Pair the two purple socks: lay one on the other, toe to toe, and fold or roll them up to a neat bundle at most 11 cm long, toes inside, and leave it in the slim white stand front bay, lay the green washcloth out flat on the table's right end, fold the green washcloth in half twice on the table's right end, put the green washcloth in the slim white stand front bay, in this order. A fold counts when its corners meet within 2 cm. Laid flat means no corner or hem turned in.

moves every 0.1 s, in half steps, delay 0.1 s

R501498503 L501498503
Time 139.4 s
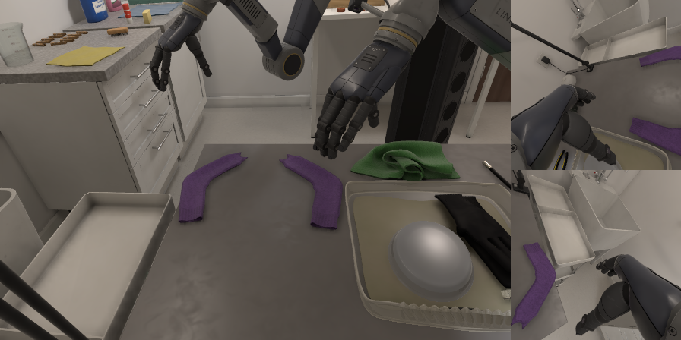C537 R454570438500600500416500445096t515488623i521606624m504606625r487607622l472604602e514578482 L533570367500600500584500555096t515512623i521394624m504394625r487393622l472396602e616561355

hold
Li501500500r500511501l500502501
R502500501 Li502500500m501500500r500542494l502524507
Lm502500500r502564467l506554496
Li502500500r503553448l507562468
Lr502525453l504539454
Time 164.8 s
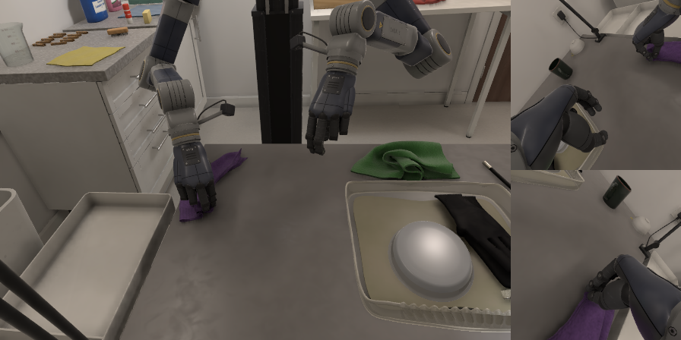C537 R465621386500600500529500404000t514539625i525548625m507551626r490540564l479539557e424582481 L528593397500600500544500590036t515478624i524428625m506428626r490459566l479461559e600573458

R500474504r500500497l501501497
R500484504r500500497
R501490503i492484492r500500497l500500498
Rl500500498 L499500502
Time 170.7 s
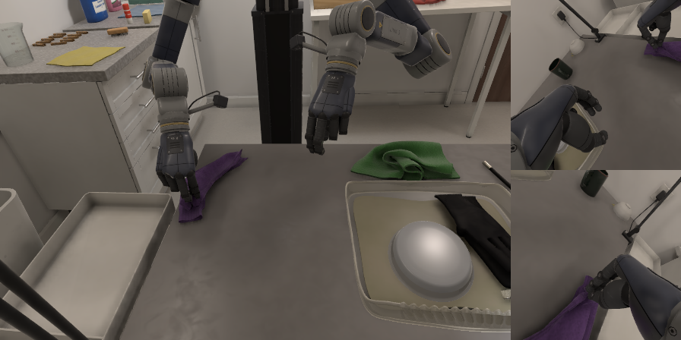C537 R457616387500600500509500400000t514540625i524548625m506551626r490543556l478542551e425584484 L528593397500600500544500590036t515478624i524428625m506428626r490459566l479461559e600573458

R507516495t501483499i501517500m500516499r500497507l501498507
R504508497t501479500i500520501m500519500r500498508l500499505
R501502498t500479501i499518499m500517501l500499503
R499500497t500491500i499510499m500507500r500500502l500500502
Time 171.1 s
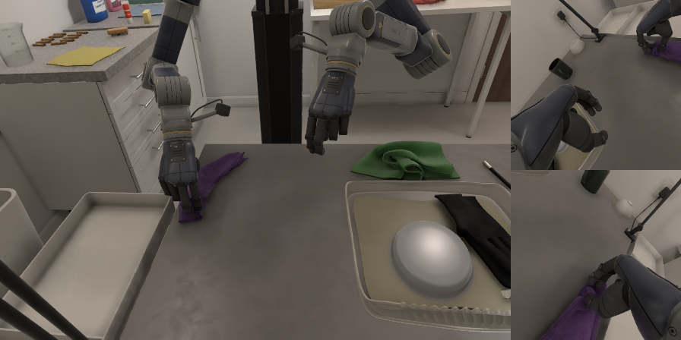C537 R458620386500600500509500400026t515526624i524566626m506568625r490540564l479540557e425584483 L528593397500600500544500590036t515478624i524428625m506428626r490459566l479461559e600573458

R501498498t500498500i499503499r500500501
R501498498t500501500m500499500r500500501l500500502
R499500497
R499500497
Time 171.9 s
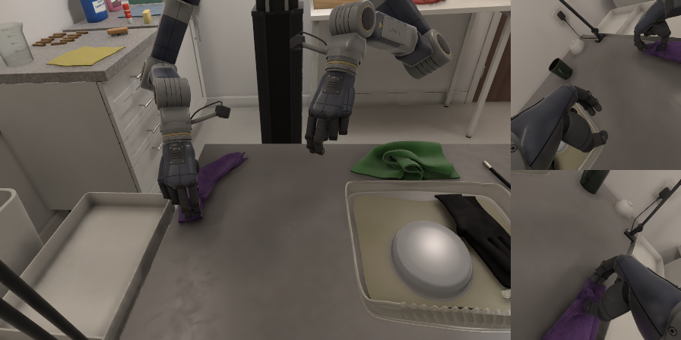C537 R458620384500600500509500400035t515522624i523572625m506572625r490540566l479539559e424583481 L528593397500600500544500590036t515478624i524428625m506428626r490459566l479461559e600573458

R502498501
R502496501t500498500i500502500m500502500
R499484502500502500500
R501470507500504500500t500496500i500504500m500504500
R506460523500514500500
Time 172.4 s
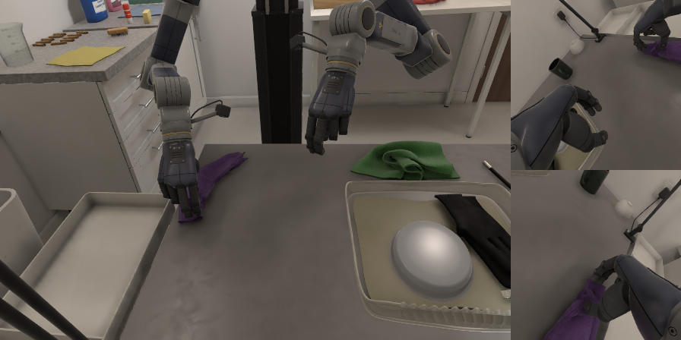C537 R458618384500600500508500400038t515520624i523573625m506573625r490540566l479539560e424583480 L528593397500600500544500590036t515478624i524428625m506428626r490459566l479461559e600573458

R512458547500528500500
R518470573500542500500
R524484592500554500500e553532550
R528492598502560501500e562530555
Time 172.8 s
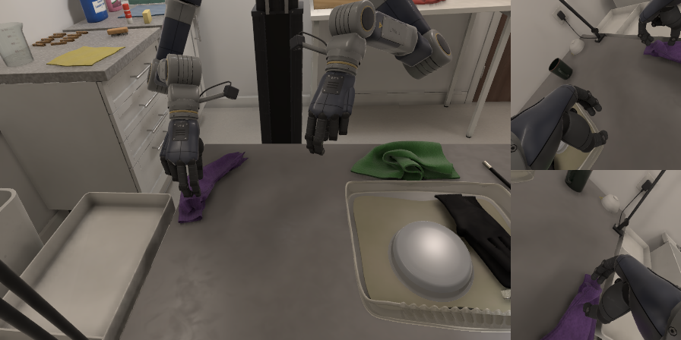C537 R461611393500600500488500401043t515518624i523576625m506576625r490540566l479539560e429587486 L528593397500600500544500590036t515478624i524428625m506428626r490459566l479461559e600573458

R527498600502560501500e572526558
R529508601502556501500e583522570
R528514598502550501500e607514589
R526518588502544501500e625498601
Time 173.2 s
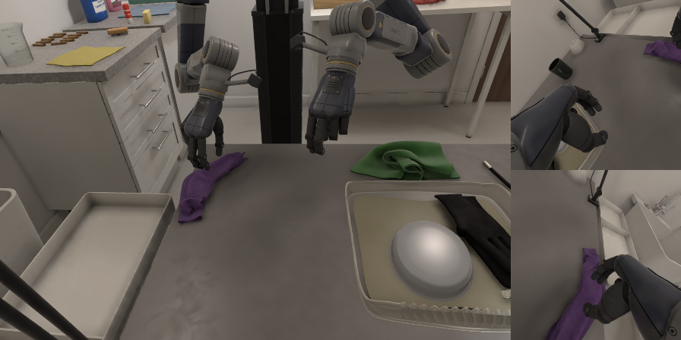C537 R467610415501600499447500415044t515518624i523576625m506576625r490540566l479539560e446593500 L528593397500600500544500590036t515478624i524428625m506428626r490459566l479461559e600573458

R522524575502536501500e607484589
R517530545501522503500
R514534516501510503500
R515524492
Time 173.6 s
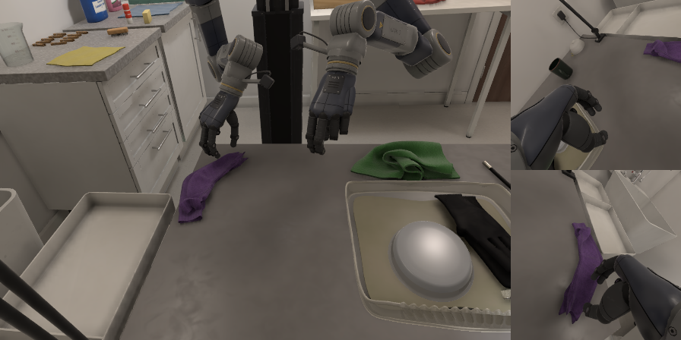C537 R472615430500600499426500432044t515518624i523576625m506576625r490540566l479539560e468591518 L528593397500600500544500590036t515478624i524428625m506428626r490459566l479461559e600573458

R522512480501500498500e481512459
R520498479e509506466
R518484482t500498500i500502500m500502500e546494486
R506462497e542492497
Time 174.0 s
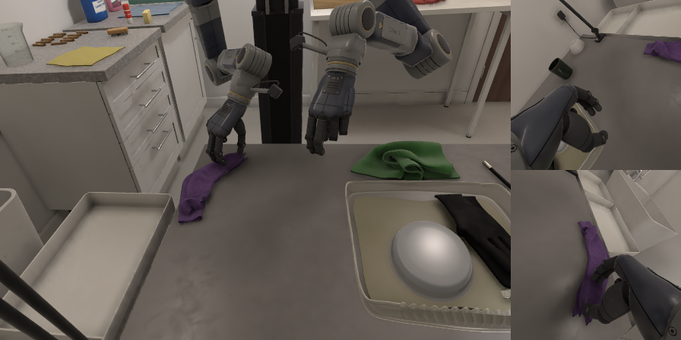C537 R476618426500600500425500434044t515518624i523576625m506576625r490540566l479539560e467592513 L528593396500600500544500590036t515478624i524428625m506428626r490459566l479461559e600573458

R493448514
R484456521
R484472521
R489488512
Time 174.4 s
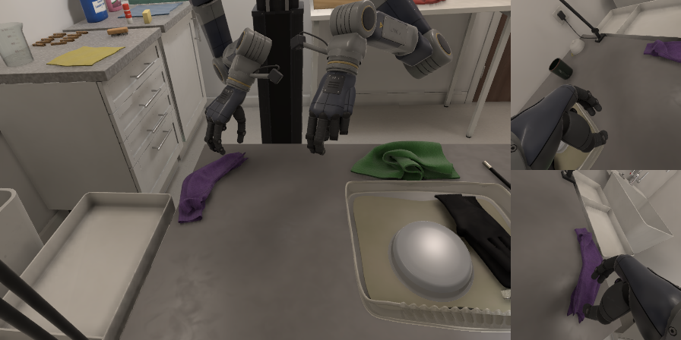C537 R476609427500600500425500434047t515516624i523578625m506578625r490540566l479539560e472591513 L528593397500600500544500590036t515478624i524428625m506428626r490459566l479461559e600573458

hold
R498500504
hold
hold
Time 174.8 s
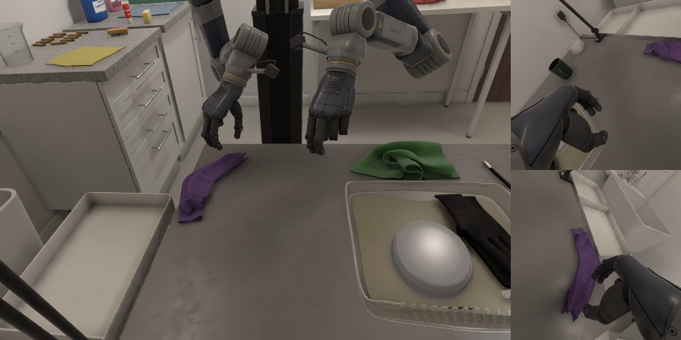C537 R474608429500600500425500433047t515516624i523578625m506578625r490540566l479539560e470591513 L528593397500600500544500590036t515478624i524428625m506428626r490459566l479461559e600573458

hold
hold
R495504502502498501500
R489508503505494503500
R486512506507492504500e487502500
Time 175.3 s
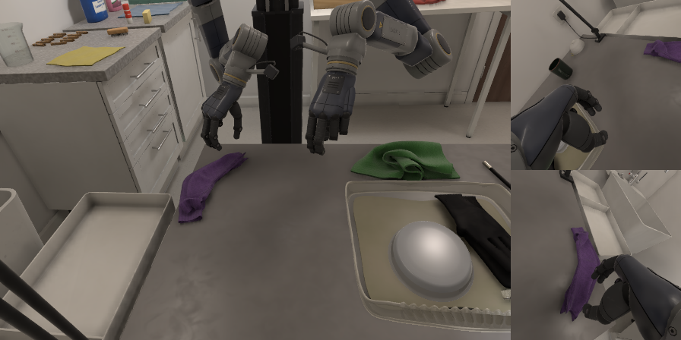C537 R474608429500600501426501433047t515516624i523578625m506578625r490540566l479539560e470591513 L528593397500600500544500590036t515478624i524428625m506428626r490459566l479461559e600573458

R480516508509490505500e484502501
R475518505511488506500
R470516502512486504500
R467516499512486504500e471504491
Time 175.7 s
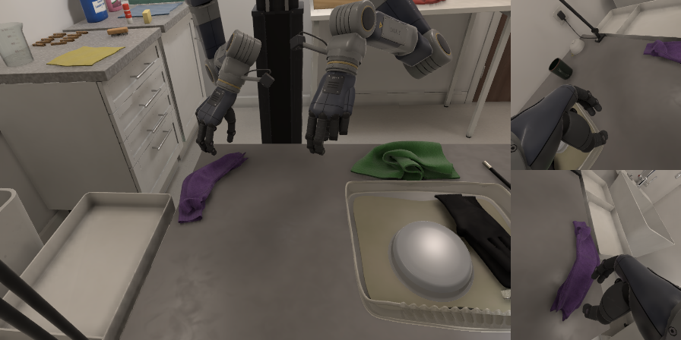C537 R469612430496600509432503427047t515516624i523578625m506578625r490540566l479539560e466592513 L528593397500600500544500590036t515478624i524428625m506428626r490459566l479461559e600573458

R466512496511484506500e464504488
R463508492509482505500e465504484
R464502486508480502500
R466494478508480502500
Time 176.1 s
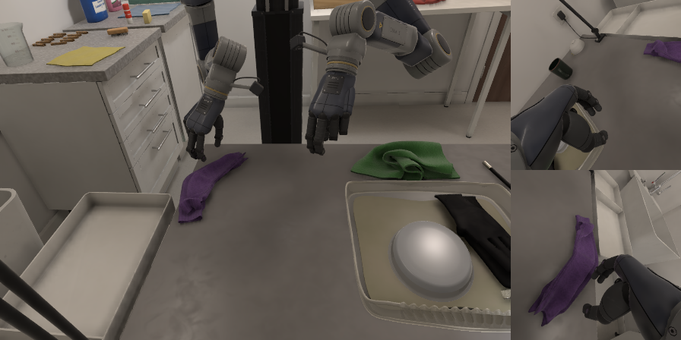C537 R461614428491598516442508419047t515516624i523578625m506578625r490540566l479539560e459593511 L528593397500600500544500590036t515478624i524428625m506428626r490459566l479461559e600573458

R468488470506480501500
R475482466503478499500e476500465
R481476463499478497500e490500468
R490468459497474494500e491498461
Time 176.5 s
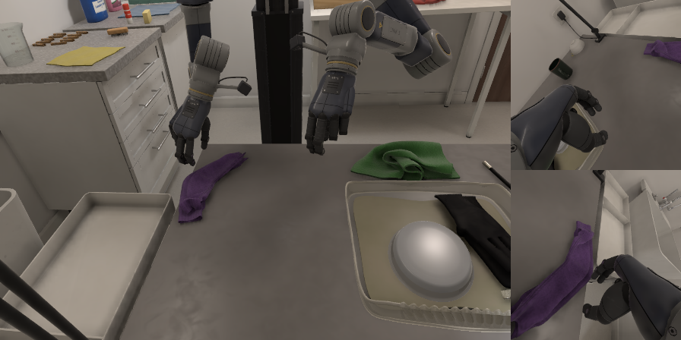C537 R455612422488598518455511411047t515516624i523578625m506578625r490540566l479539560e453593504 L528593396500600500544500590036t515478624i524428625m506428626r490459566l479461559e600573458

R495464457495476493500e493498458
R499462459494478495500e497496458
R507460461493478492500e502496458
R510458463491480491500e506496463
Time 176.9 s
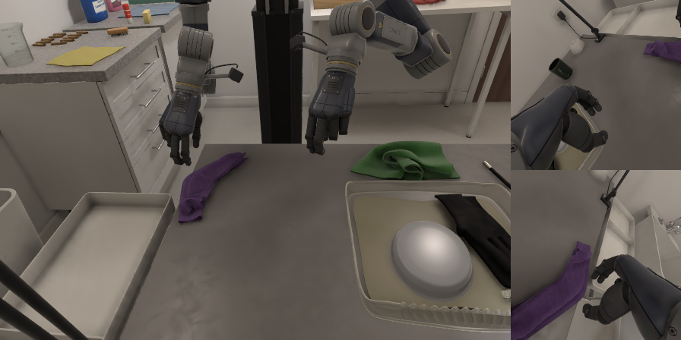C537 R454604412490599513473509404047t515516624i523578625m506578625r490540566l479539560e451593495 L528593397500600500544500590036t515478624i524428625m506428626r490459566l479461559e600573458

R515460467491482491500e509496466
R517464473491482491500e511494470
R517468475491484491500e511496474
R515470481490486493500e511496479
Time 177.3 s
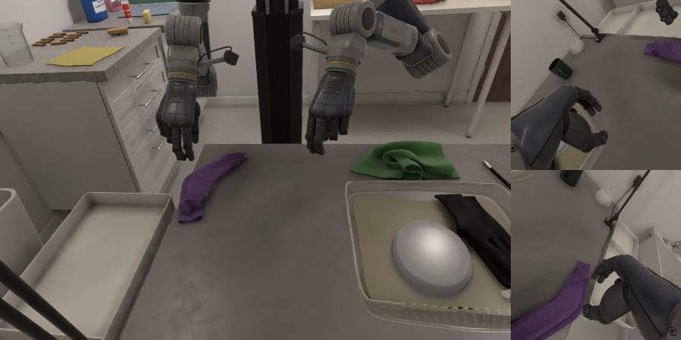C537 R458595404496600505488505401047t515516624i523578625m506578625r490540566l479539560e453592487 L528593397500600500544500590036t515478624i524428625m506428626r490459566l479461559e600573458

R512476486494490495500e511496483
R510482489496492495500e507496486
R505490496e504498493
R503494499498498499500
